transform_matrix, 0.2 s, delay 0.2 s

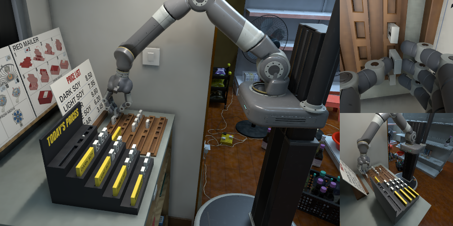R 721 -126 928, 21 -3 -98, 97 -13 21, 11, tips 0 -17 175, 30 15 178, 0 17 178, -30 15 177. Base. Camera 478 1088 1541, -1 -89 -46, -100 -1 4
matrix: 0.137 0.969 0.205 0.721 0.991 -0.134 -0.029 -0.126 0.000 0.207 -0.978 0.928; gripper: 0.011; thumb: 0.000 -0.017 0.175; index: 0.030 0.015 0.178; middle: 0.000 0.017 0.178; ring: -0.030 0.015 0.177
base: 0.000 0.000 0.000

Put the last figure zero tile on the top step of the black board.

matrix: 0.136 0.966 0.220 0.720 0.991 -0.129 -0.047 -0.082 -0.017 0.224 -0.974 0.974; gripper: 0.008; thumb: 0.000 -0.016 0.175; index: 0.030 0.015 0.177; middle: 0.000 0.015 0.177
